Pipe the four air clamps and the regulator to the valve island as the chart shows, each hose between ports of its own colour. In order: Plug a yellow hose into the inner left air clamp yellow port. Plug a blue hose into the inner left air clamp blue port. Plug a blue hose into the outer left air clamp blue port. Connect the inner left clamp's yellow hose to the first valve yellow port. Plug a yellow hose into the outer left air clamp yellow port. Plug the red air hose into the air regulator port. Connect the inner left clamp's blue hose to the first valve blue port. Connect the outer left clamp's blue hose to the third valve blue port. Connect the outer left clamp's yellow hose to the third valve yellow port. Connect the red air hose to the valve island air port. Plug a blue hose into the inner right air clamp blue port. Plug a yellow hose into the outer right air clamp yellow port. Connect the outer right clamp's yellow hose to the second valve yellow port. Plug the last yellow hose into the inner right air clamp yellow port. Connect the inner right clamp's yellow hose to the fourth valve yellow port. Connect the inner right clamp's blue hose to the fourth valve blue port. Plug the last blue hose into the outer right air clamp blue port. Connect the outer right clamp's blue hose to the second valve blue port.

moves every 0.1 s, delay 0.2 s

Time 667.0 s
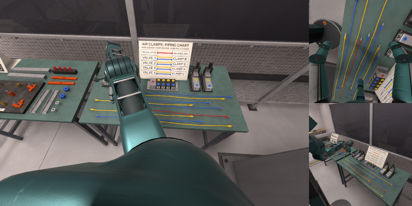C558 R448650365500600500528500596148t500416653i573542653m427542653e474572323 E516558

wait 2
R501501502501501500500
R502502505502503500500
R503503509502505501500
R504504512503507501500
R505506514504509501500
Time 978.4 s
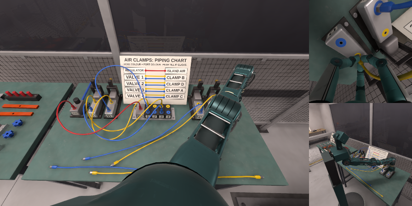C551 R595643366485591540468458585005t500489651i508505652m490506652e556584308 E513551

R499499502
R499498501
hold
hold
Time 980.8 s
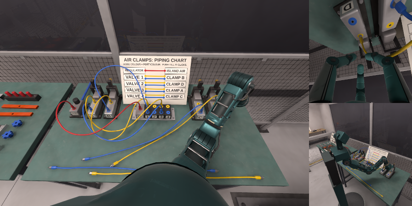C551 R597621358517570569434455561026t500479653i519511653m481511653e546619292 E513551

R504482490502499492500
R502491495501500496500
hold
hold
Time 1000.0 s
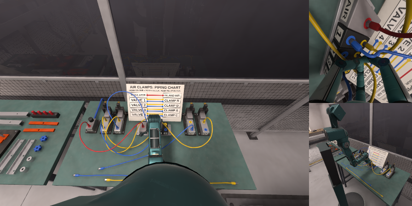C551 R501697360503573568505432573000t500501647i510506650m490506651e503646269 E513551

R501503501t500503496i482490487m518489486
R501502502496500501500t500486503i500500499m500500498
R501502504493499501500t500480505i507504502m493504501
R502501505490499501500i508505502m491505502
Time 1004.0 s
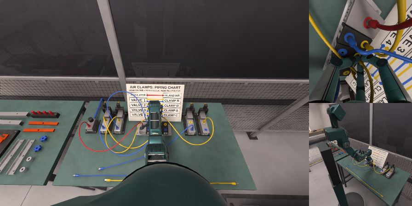C551 R502698363501590543502457590006t500490650i509505652m490506651e503637288 E513551

R502512500
R502512500
hold
hold
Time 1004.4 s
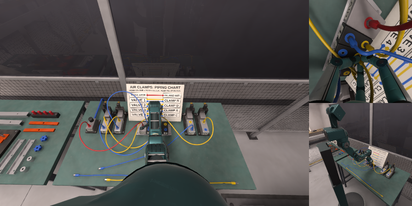C551 R502698364501590544502456590006t500490650i509505652m490506651e503637289 E513551

R502511500
R502509500
R502506500
R502503501
R501501501
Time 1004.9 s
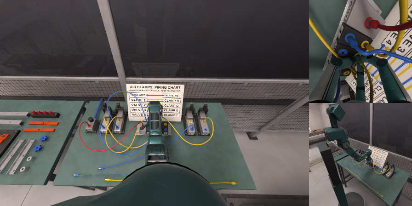C551 R502698363501590543502457590006t500490650i509505652m490506651e503637288 E513551

R501500500
hold
hold
hold
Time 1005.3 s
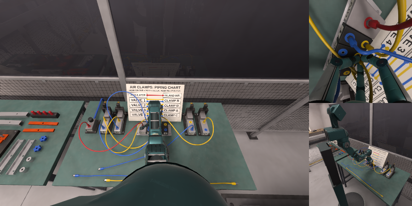C551 R502698362501591542502458591006t500489651i509505652m490506652e503637288 E513551

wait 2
Rt500526482i466480468m534480470
Rt500513492i481489485m520489486
R501498500502500500500t500496500i501501497m500500498
R501495499504500501500t500490502i509505500m492505501
R501488497508501501500t500489502i510506501m491505501
R501482494512501501500t500491501i510506501m490506501
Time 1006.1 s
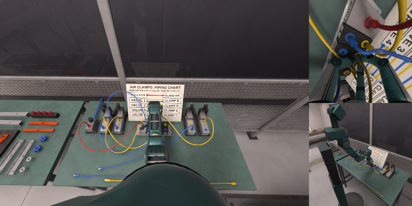C551 R502697362501589545502455589012t500485651i512507651m488507651e503638286 E513551

R501476491515500501500t500497500i504502501m490506502
R501471488516500501500t500501500m492504502
R500467484517500501500i498499500
R500463480518500501500
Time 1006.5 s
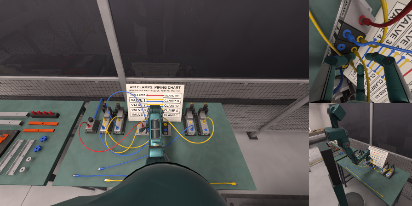C551 R502687359501578562503438578030t500477652i520511653m479512652e503645272 E513551

R499462477518500501500m500500501
R499465477517500501500m501499500
R499473482514500501500m503498499
R500483489509500500500m504498499
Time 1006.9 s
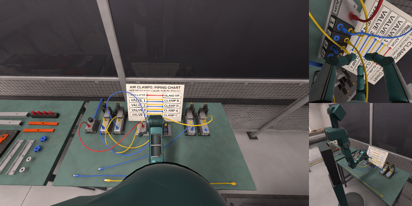C551 R502670350500560580504420560029t500479653i518511652m477513654e503649255 E513551

R500492495504500500500
hold
hold
hold
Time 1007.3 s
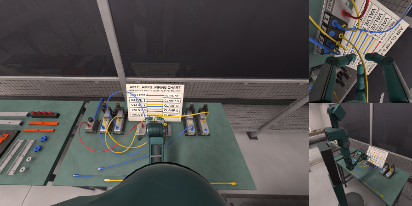C551 R502665347500553585505415553027t500479653i518511652m481511653e503650249 E513551

hold
hold
R500495499503500500500
R500488498505500500500
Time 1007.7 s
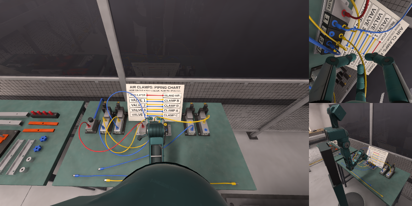C551 R502665347500553585505415553026t500479653i518511652m481511653e503650249 E513551

R500479495509500501500
R500472493512501501500
R500468492514501501500
R500469492513500500500
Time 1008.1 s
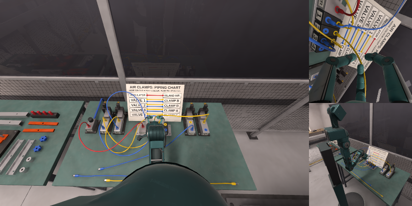C551 R502657345500542591506409542026t500479653i518511652m481511653e503650244 E513551

R500477494510500500500
R500485497507500500500
R500493499504500500500
R500498500
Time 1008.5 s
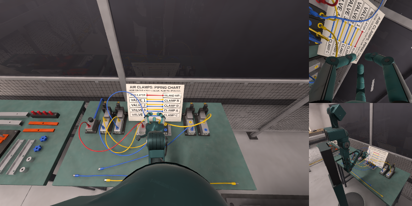C551 R502645343500527596506404527026t500479653i518511652m481511653e504650238 E513551

hold
hold
hold
hold
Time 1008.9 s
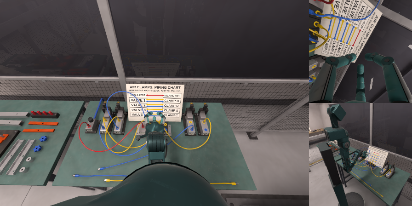C551 R501645343500527596506404527026t500479653i518511652m481511653e504650238 E513551

R500500500
hold
hold
hold
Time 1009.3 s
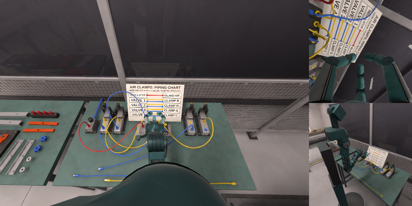C551 R501645343500527596506404527026t500479653i518511652m481511653e504650238 E513551

hold
hold
hold
hold
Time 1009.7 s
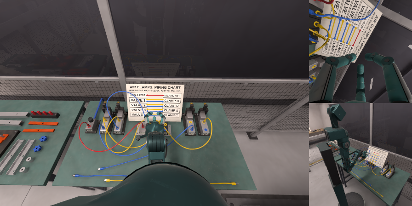C551 R501645343500527596506404527026t500479653i518511652m481511653e504650238 E513551

hold
hold
hold
hold
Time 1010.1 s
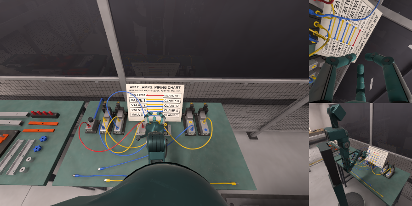C551 R501645343500527596506404527026t500479653i518511652m481511653e504650238 E513551

hold
hold
hold
R505503497498499498500
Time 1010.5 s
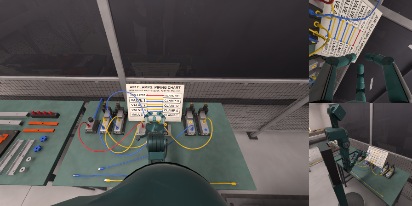C551 R501645343500527596506404527026t500479653i518511652m481511653e504650238 E513551

R512508494496498494500
R522514489492498489500
R531520484489497485500
R540524479486496481500
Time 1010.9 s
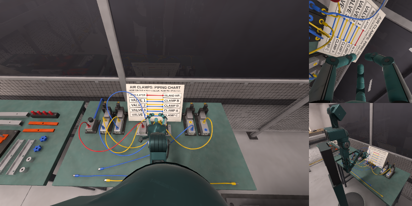C551 R507649340500533595497406533026t500479653i518511652m481511653e503650237 E513551

R545526476483495478500
R546525473482495477500
R547524471481495477500
R547523469480495477500
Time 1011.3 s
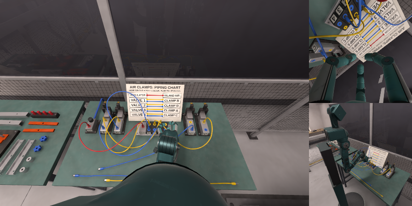C551 R525660330506553585467421551026t500479653i518511652m481511653e502650235 E513551

R547521469480494477500
R547521469479494477500
R547522469478495478500
R546523469477494478500
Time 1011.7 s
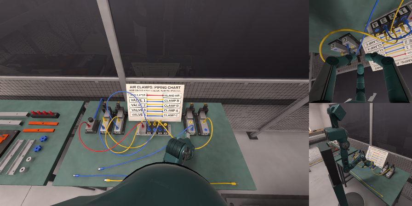C551 R546670316519571567440455566026t500479653i518511652m481511653e500650234 E513551

R546523470477494477500
R546525471476493477500
R545527473475493478500
R544528474474492478500
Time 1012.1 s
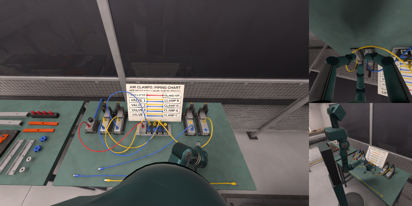C551 R568682300541582540425506565026t500479653i518511652m481511653e499650233 E513551

R544529475473492478500
R543528476474492479500
R542527477474491480500
R540526478475491482500
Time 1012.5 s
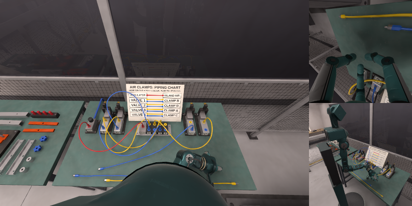C551 R588694288562577514426551545026t500479653i518511652m481511653e499650235 E513551

R537524479476491485500
R531520483479492488500
R524516487483493491500
R517511492488495494500
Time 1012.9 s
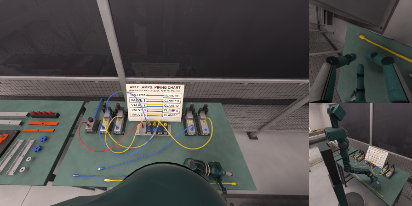C551 R602703279574567499434573517026t500479653i518511652m481511653e503650241 E513551

R510507495493497496500
R505503498
R501501499
R500500500500500500500
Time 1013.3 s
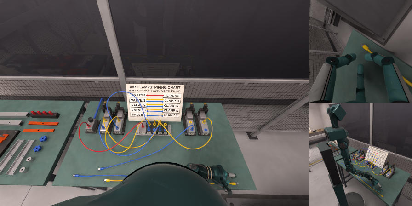C551 R607706276579561495439579505026t500479653i518511652m481511653e507650244 E513551

hold
hold
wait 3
R504501497500499500500
R509503494500498500500
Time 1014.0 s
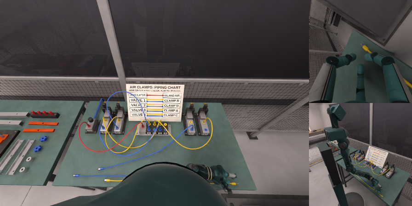C551 R607706276579561494439579505026t500479653i518511652m481511653e507650244 E513551

R515506490500498500500
R519508487500497500500
R516510488
R509510493500499500500
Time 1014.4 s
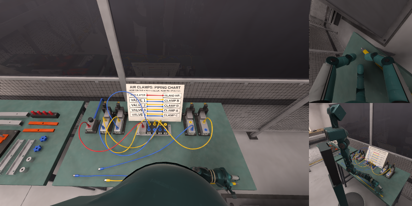C551 R613708272579561497439579503026t500479653i518511652m481511653e510650245 E513551

R503509497
R501508499
R500507500
R500505500
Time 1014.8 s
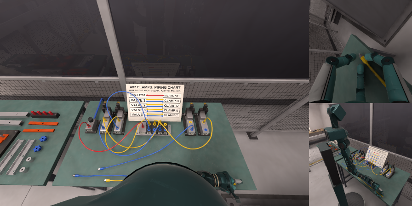C551 R616713270579561498439579502026t500479653i518511652m481511653e514650247 E513551

R500503500
hold
hold
Ri501501501
hold
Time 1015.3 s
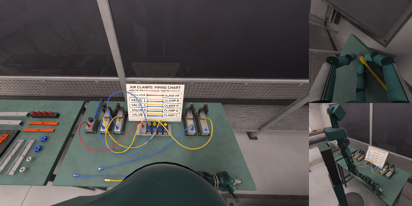C551 R616713270579561498439579502025t500479653i517510652m482510652e515649248 E513551

hold
Rt500506500i497498501m504498501
Ri496498500m504498500
Rt500506500i496498500m504498500
Rt500506500i496497500m505497500
Rt500505500i496498500
Rt500506500i501500500m499500500
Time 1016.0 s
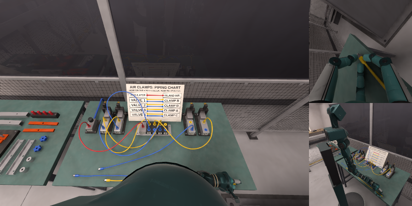C551 R616713270579561498439579502015t500485653i514508652m486508652e515649248 E513551

Rt500506500
Rt500506499
Rt500503498i494497498m506497498
Rt500511492i482490490m518489490
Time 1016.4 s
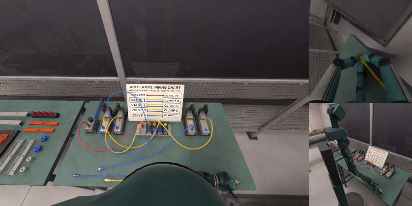C551 R616714270579561498439579502009t500492653i513508652m487508652e515649248 E513551

Rt500521485i469482477m531482477
Rt500526479i463479465m538478465
Rt500523482i464479466m536479466
Rt500521483i465480467m535480467
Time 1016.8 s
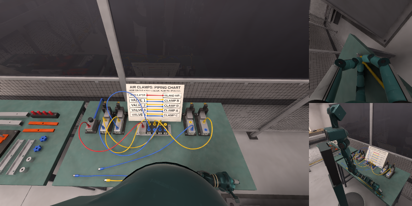C551 R616714270579561498439579502000t500499648i510506651m490506651e515649248 E513551

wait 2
R500500500
R500497500
R500490500
R500482500
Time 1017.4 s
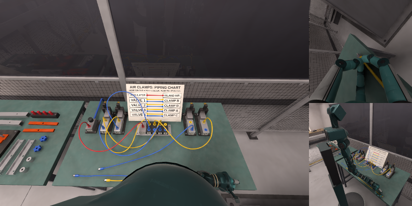C551 R616713270579562498438579502000t500501647i510506651m490506651e514649247 E513551

R499479500
R500480500
R500487500
R500494500
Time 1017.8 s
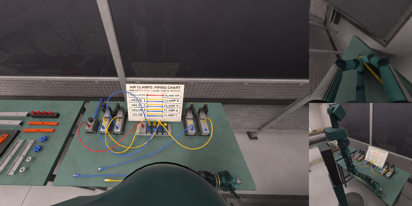C551 R615706270579562498438579502000t500501647i510506651m490506651e509650245 E513551

hold
hold
R499499503500500501500
R498497507501501502500
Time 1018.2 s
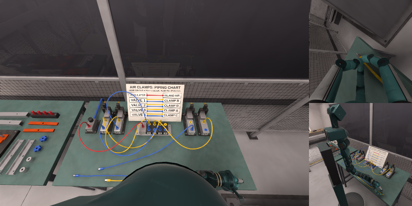C551 R615704270579562498438579502000t500501647i510506651m490506651e508650244 E513551

R496494512503503503500
R494491518504504505500
R491488524505505508500
R489485529506506510500
